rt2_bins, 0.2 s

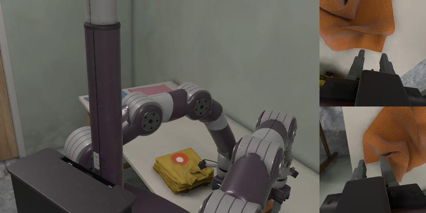R 569 -130 839, 1 0 -100, 21 98 0, 34. L 507 20 837, 0 1 -100, -100 0 0, 37. Base. Camera -394 -362 1648, 73 54 -42, 61 -79 3

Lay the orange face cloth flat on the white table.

0 129 127 124 128 129 137 162 128 124 124 127 128 130 155 128 128 128
